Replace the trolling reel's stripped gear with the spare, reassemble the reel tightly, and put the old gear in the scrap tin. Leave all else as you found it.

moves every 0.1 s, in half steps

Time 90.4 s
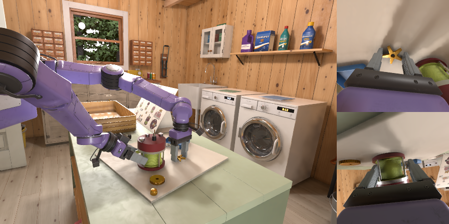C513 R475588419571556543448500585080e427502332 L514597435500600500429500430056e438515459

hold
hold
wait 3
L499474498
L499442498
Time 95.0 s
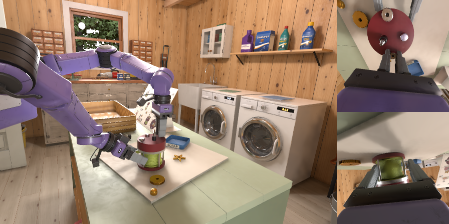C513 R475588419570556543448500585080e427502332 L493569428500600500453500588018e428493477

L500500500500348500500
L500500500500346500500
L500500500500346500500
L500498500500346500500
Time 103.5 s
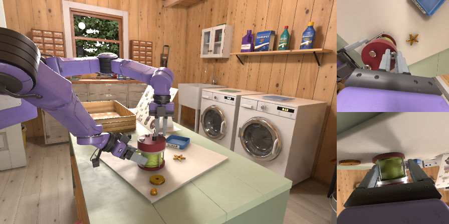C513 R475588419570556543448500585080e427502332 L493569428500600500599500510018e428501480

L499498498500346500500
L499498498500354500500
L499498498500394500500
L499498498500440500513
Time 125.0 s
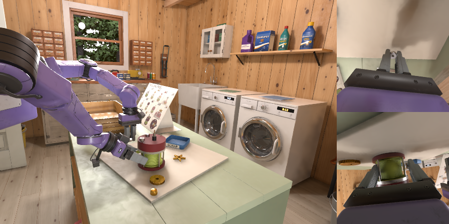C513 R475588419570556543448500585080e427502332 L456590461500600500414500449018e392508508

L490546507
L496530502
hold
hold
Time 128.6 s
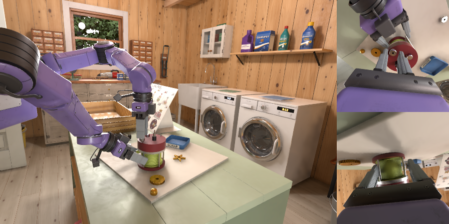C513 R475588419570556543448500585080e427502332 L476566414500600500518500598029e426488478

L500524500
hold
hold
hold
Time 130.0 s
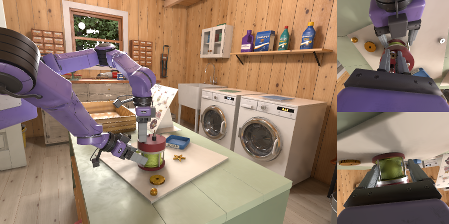C513 R475588419570556543448500585080e427502332 L476569414500600500470500595019e427490478

L499500498500346500500
L499500498500346500500
L499500498500346500500
L499500498500346500500
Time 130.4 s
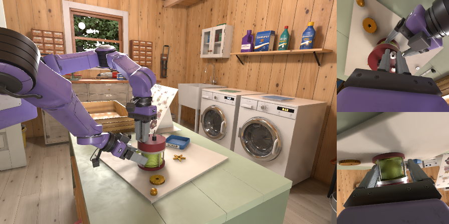C513 R475588419570556543448500585080e427502332 L476569414500600500408500540019e427492478

L499500498500346500500
L499500498500346500500
L501500497500346500500
L501500497500344500500
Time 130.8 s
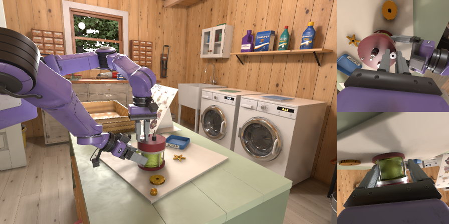C513 R475588419570556543448500585080e427502332 L476569414500600500406500467019e427494479

L501500497500344500500e501520506
L501500497500346500500
L502500499499346498500
L502500499499346498500
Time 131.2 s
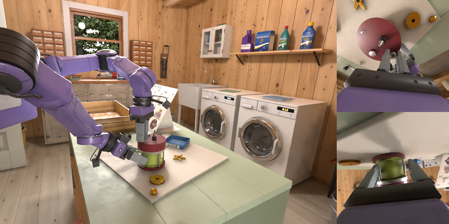C513 R475588419570556543448500585080e427502332 L476569414499600500464500407019e427497480

L502498499500346500500
L502498499500346500500
L502498499500344500500
L502498499502344499500
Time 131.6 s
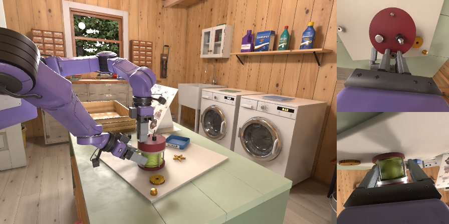C513 R475588419570556543448500585080e427502332 L476569414500600500556500417019e427499481

L502498499502346499500
L502498499502346499500
L500498500500346500500
L500498500500346500500e500524504
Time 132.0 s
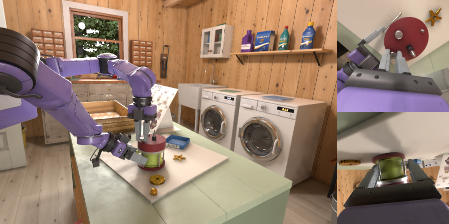C513 R475588419570556543448500585080e427502332 L476569414500600500599500488019e427501481

L500498500500344500500
L500498500500352500500
L500498500500392500500
L500498500500440500512
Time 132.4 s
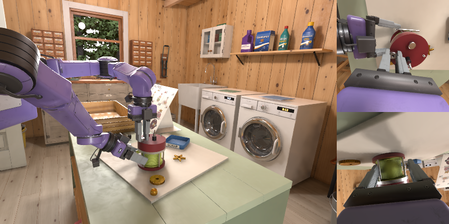C513 R475588419570556543448500585080e427502332 L476569414500600500584500554019e427505481

hold
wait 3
L499500498500500500500
hold
hold
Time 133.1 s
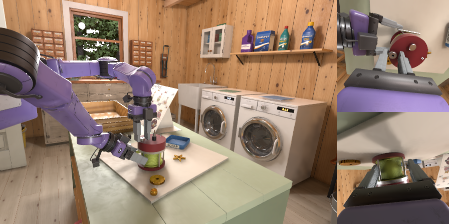C513 R475588419570556543448500585080e427502332 L476568414500600500578500562031e427505481

L500500500
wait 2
L500500500500546500500
L500500500500594500500
L500500500500632500500
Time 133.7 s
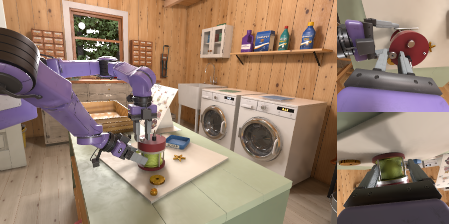C513 R475588419570556543448500585080e427502332 L476569414500600500593500538031e427504481

L500500500500646500500
L500500500500650500500
L499500498500652500500
L500500500500654500500
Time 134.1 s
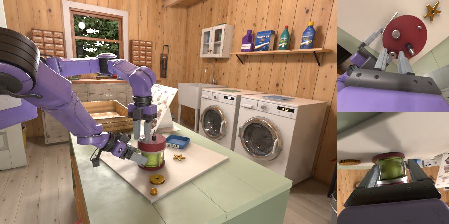C513 R475588419570556543448500585080e427502332 L476569414500600500590500457031e427501481

L500500500500654500500
L500500500500652500500
L500500500500652500500
L500500500500652500500
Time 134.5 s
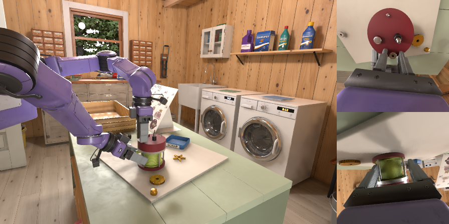C513 R475588419570556543448500585080e427502332 L476569414500600500538500407031e427498480

L500500500500652500500e498492501
L500500500500652500500
L500500500500652500500
L500500500500652500500
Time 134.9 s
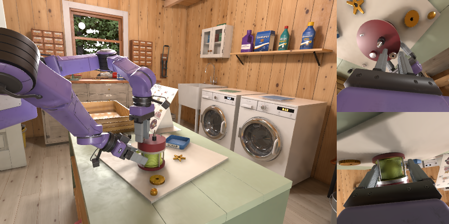C513 R475588419570556543448500585080e427502332 L476569414500600500456500410031e427496480

L499498498500654500500
L499498498500654500500
L502498499500652500500
L500500500501652502500
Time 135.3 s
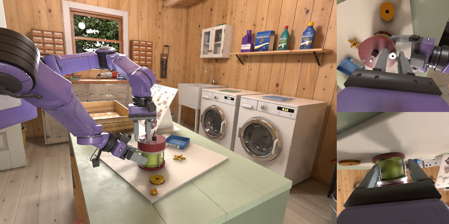C513 R475588419570556543448500585080e427502332 L476569414500600500401500484031e427494479

L500500500500652500500
L500500500500652500500
L500500500498652501500
L500500500501652502500
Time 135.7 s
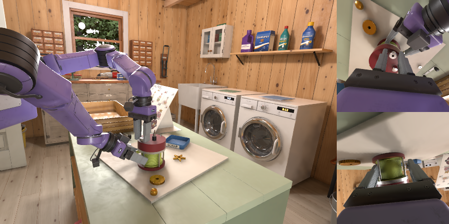C513 R475588419570556543448500585080e427502332 L476569414500600500423500563031e427492478

L500500500501652502500
L500500500500654500500e501496497
L500500500500646500500
L500500500500606500500
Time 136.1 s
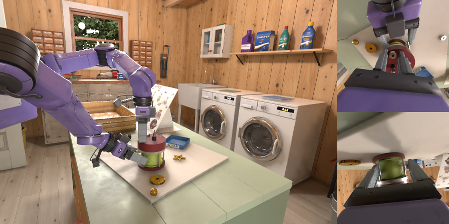C513 R475588419570556543448500585080e427502333 L476569414500600500494500600031e427491478

L500500500500560500469
hold
hold
hold
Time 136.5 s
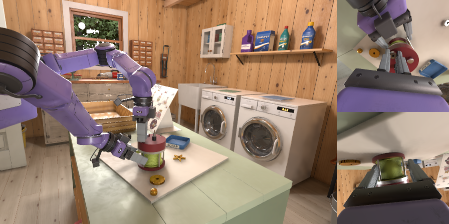C513 R475588419571556543448500585080e427502333 L476569414500600500512500599019e427490478

L500498500500492500500
L500498500500452500500
L500498500500406500500
L500498500500368500500
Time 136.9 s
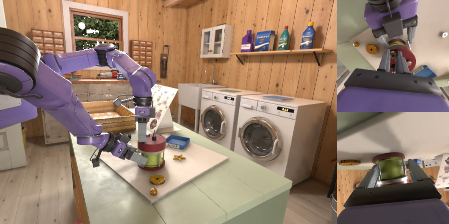C513 R475588419570556543448500585080e427502332 L476569414500600500491500600019e427491478

L499498498500352500500
L499498498500348500500
L499498498500346500500
L499498498500346500500
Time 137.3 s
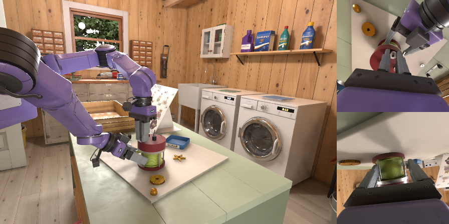C513 R475588419570556543448500585080e427502332 L476569414500600500415500552019e427492478

L499498498500346500500e502516504
L499498498500346500500
L499498498500346500500
L499498498500344500500
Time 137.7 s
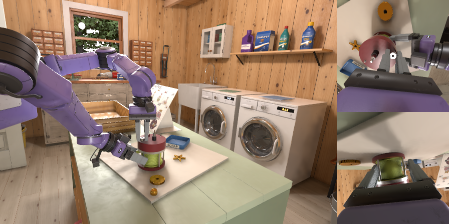C513 R475588419570556543448500585080e427502332 L476569414500600500405500470019e427494479

L501498497500344500500
L502498499500344500500
L502498499500346500500
L502498499500346500500
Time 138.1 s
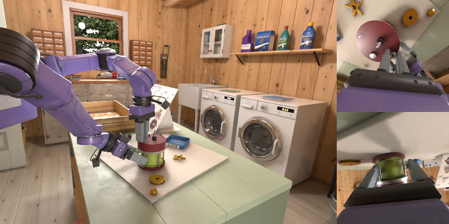C513 R475588419570556543448500585080e427502332 L476569414500600500461500408019e427496480

L502498499500346500500
L502498499500344500500e502520504
L502498499500344500500
L502498499500344500500
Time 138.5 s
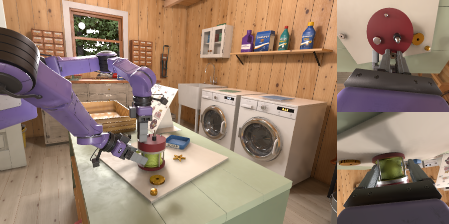C513 R475588419570556543448500585080e427502332 L476569414499600500544500410019e427498480

L500498500502346499500
L500498500502346499500
L500498500502346499500
L500498500500346500500
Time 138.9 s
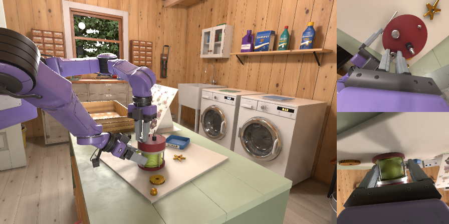C513 R475588419571556543448500585080e427502332 L476569414500600500597500474019e427501481

L500498500500344500500
L500498500500344500500
L500498500500352500500
L500498500500394500500
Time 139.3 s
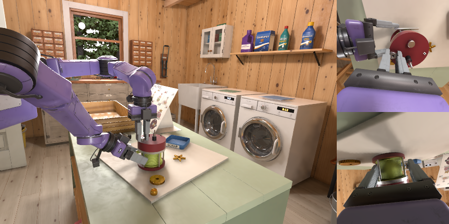C513 R475588419571556543448500585080e427502332 L476569414500600500588500547019e427503481

L500498500500440500512
hold
hold
hold
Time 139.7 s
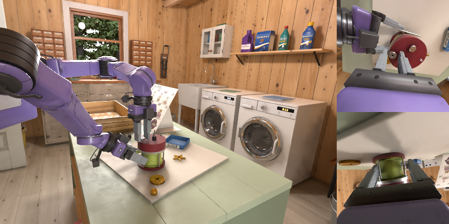C513 R475588419571556543448500585080e427502332 L476568414500600500573500568031e427504482

hold
hold
L499500498500546500500
L499500498500594500500
L499500498500632500500e501490497
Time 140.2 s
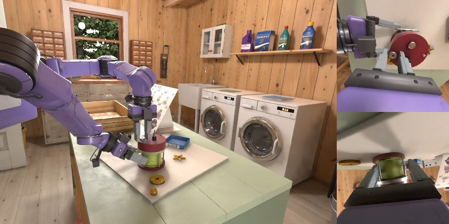C513 R475588419571556543448500585080e427502332 L476568414500600500589500545031e427503481

L500500500500646500500
L500500500500650500500
L500500500500652500500
L500500500500654500500
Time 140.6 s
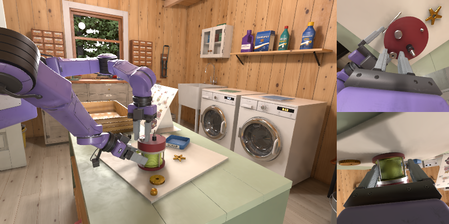C513 R475588419571556543448500585080e427502332 L476569414500600500593500464031e427501481

L500498500500654500500
L500500500500652500500
L500498500500652500500
L500500500500652500500
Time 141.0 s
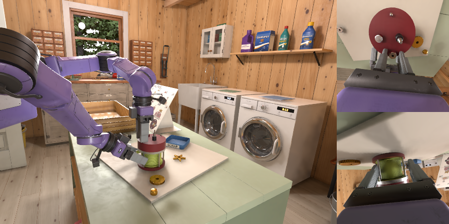C513 R475588419571556543448500585080e427502332 L476568414500600500535500406031e427498480

L500500500500652500500
L500500500500652500500
L500500500500652500500e499492498
L500498500498652501500
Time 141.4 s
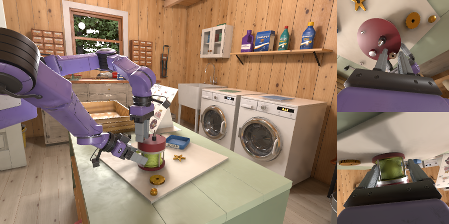C513 R475588419571556543448500585080e427502332 L476569414500600500453500412031e427496480

L500500500498652501500
L500498500500652500500
L499500498500654500500
L499500498500654500500
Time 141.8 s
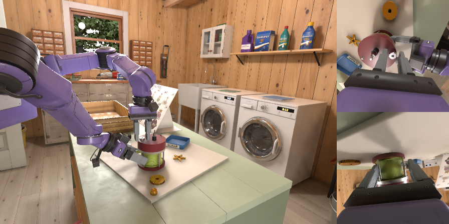C513 R475588419571556543448500585080e427502332 L476569414500600500403500476031e427494479

L500500500500652500500
L500500500500652500500
L500500500500652500500
L500498500500652500500
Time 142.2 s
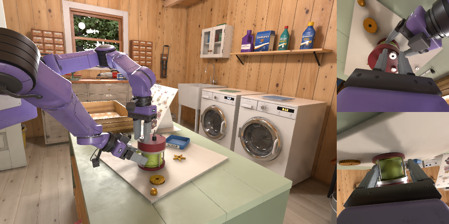C513 R475588419571556543448500585080e427502332 L476568414500600500418500557031e427492478

L500500500500652500500
L500500500500652500500
L500500500500646500500e501498497
L500500500501606502500
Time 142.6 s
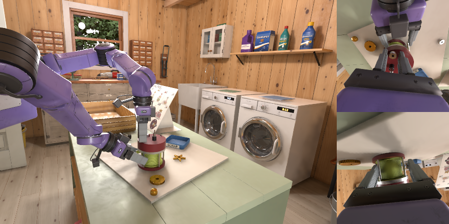C513 R475588419571556543448500585080e427502332 L476568414500600500486500599031e427490478

L500500500501560502469
hold
hold
hold
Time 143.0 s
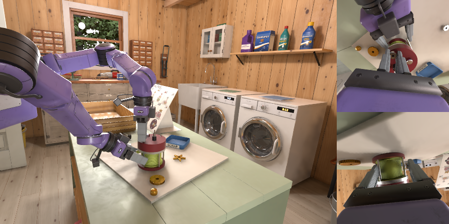C513 R475588419571556543448500585080e427502332 L476569414500600500503500600019e427490478

L499498498500492500500
L499498498500454500500
L499498498500408500500
L499498498500372500500
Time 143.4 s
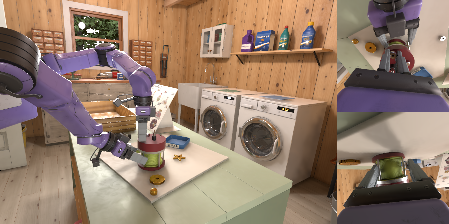C513 R475588419571556543448500585080e427502332 L476569414500600500475500597019e427491478

L499498498500354500500
L499498498500350500500
L499498498500348500500
L499498498500348500500
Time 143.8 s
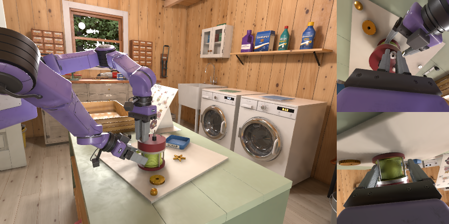C513 R475588419571556543448500585080e427502332 L476568414500600500412500547019e427492478

L499498498500348500500
L499498498500348500500
L499498498500348500500e502516504
L499498498500348500500
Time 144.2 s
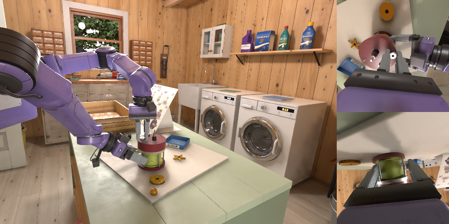C513 R475588419570556543448500585080e427502332 L476568414500600500406500465019e427493479

L499498498500346500500
L499498498500346500500
L499498498500348500500
L499498498500348500500
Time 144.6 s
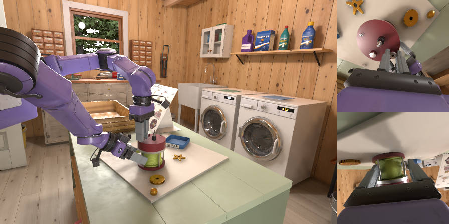C513 R475588419570556543448500585080e427502332 L476568414500600500464500407019e427496480

L499498498500348500500
L500498500500348500500
L500498500500348500500e502520504
L500498500500348500500
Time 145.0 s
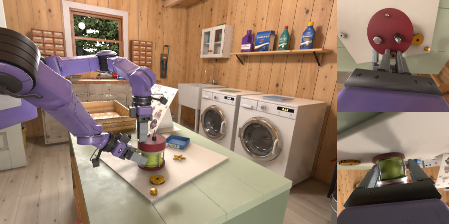C513 R475588419570556543448500585080e427502332 L476568414500600500536500407019e427498480

L500498500500346500500
L500498500500346500500
L500498500500346500500
L500498500500348500500
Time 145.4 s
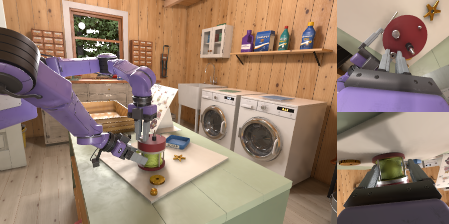C513 R475588419571556543448500585080e427502332 L476568414500600500597500476019e427501481

L500498500500348500500
L500498500500348500500
L500498500500356500500
L500498500500394500500
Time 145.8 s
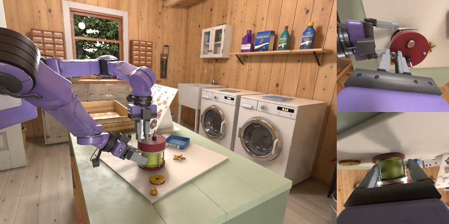C513 R475588419571556543448500585080e427502332 L476568414500600500584500554019e427503481

L500498500500440500512
hold
hold
hold
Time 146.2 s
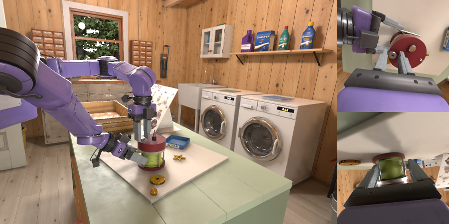C513 R475588419571556543448500585080e427502332 L476568414500600500573500568031e427504482

hold
L499500498
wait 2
L500500500500546500500
L500500500500594500500
L499500498500632500500
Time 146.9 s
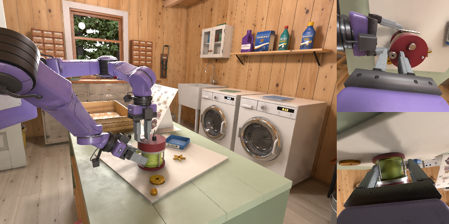C513 R475588419571556543448500585080e427502332 L476568414500600500585500553031e427503481

L499500498500648500500
L499500498500650500500e502488495
L500500500500652500500
L500500500500652500500
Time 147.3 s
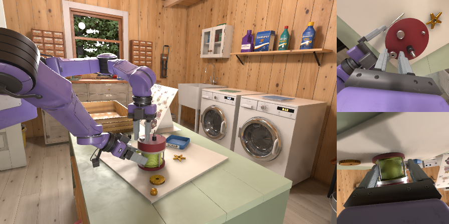C513 R475588419571556543448500585080e427502332 L476568414500600500599500484031e427501481

L500500500500652500500
L500498500500652500500
L500498500500652500500
L500498500500652500500
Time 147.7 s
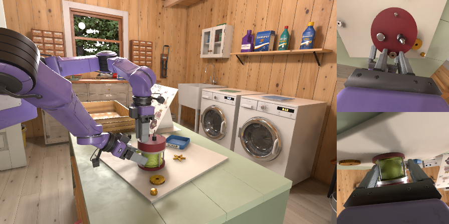C513 R475588419571556543448500585080e427502332 L476568414500600500554500416031e427498480

L500500500500654500500
L500500500500654500500
L500500500500654500500
L500500500498652501500e499492498
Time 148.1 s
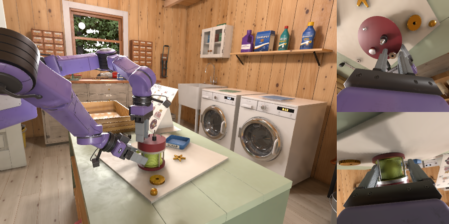C513 R475588419571556543448500585080e427502332 L476568414500600500462500407031e427495479

L500500500498652501500
L500500500500652500500
L500500500500652500500
L500500500500652500500
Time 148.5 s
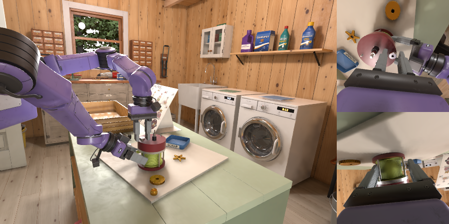C513 R475588419571556543448500585080e427502332 L476568414500600500406500467031e427494479

L500498500500652500500
L500500500500652500500
L500498500500652500500
L500500500500652500500
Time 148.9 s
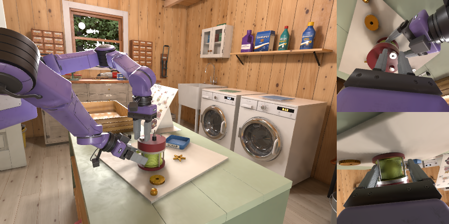C513 R475588419571556543448500585080e427502332 L476568414500600500412500548031e427491478

L499500498500652500500
L501500497500654500500
L500500500500646500500e501498497
L500500500501606502500
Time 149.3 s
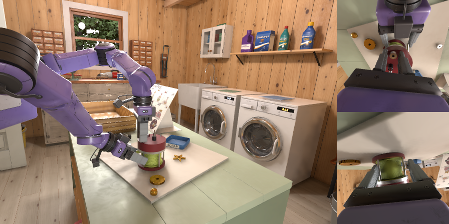C513 R475588419571556543448500585080e427502332 L476568414500600500478500598031e427490478

L500500500501560502469
hold
L499500498500506500500
hold
